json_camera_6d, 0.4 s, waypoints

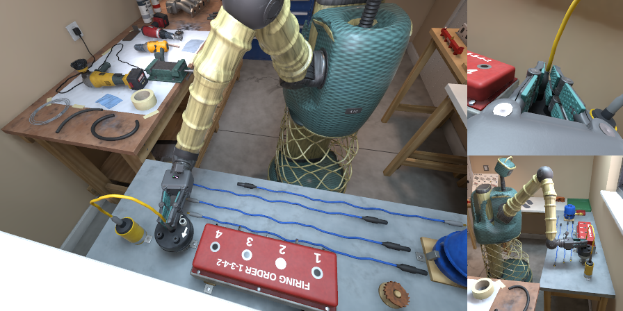R -178 174 583, -8 79 -61, -99 -1 11, 13. Base. Camera 1536, -8 -61 -79
{"arm": {"position": [-0.178, 0.174, 0.583], "rotation": [-0.081, -0.611, -0.788, -0.994, -0.012, 0.112], "gripper": 0.013}, "base": [0.000, 0.000, 0.000]}

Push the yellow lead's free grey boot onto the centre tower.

{"arm": {"position": [-0.178, 0.173, 0.582], "rotation": [-0.080, -0.612, -0.787, -0.994, -0.013, 0.111], "gripper": 0.029}, "base": [0.000, 0.000, 0.000]}
